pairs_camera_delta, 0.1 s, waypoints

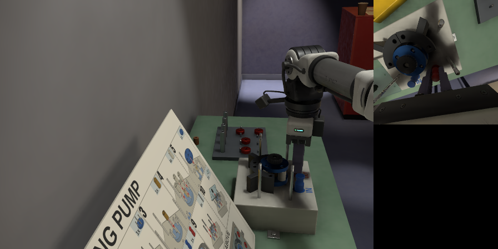R 241 86 803, 5 91 40, 34 -39 85, 17. Base. Camera 1348, -5 -91 -40

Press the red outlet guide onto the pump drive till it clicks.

position x=+0 y=+4 z=+2 rotation rx=-0.4 ry=+0.5 rz=+0.3 grip=-17 | base forward=+0 left=+0 turn_left=+0.0
